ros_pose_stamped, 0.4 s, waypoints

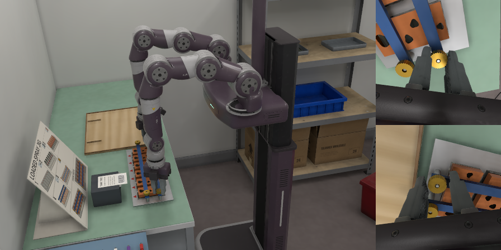R 403 -199 52, 0 0 -100, -40 92 0, 33. L 404 194 53, 0 0 -100, -89 46 0, 23. Base. Camera 499 1472 1031, -15 -86 -48, -98 20 -5
right_pose: {position: {x: 0.4030, y: -0.1987, z: 0.0525}, orientation: {x: 0.204, y: -0.979, z: -0.001, w: 0.001}}
right_gripper: {position: 0.0334}
left_pose: {position: {x: 0.4044, y: 0.1940, z: 0.0529}, orientation: {x: 0.518, y: -0.856, z: 0.001, w: 0.001}}
left_gripper: {position: 0.0232}
base: {forward: 0.0000, left: 0.0000, turn_left: 0.000}

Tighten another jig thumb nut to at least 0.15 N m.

right_pose: {position: {x: 0.4036, y: -0.1992, z: 0.0524}, orientation: {x: 0.031, y: -1.000, z: -0.001, w: 0.002}}
right_gripper: {position: 0.0154}
left_pose: {position: {x: 0.4042, y: 0.1939, z: 0.0529}, orientation: {x: 0.344, y: -0.939, z: 0.000, w: 0.000}}
left_gripper: {position: 0.0154}
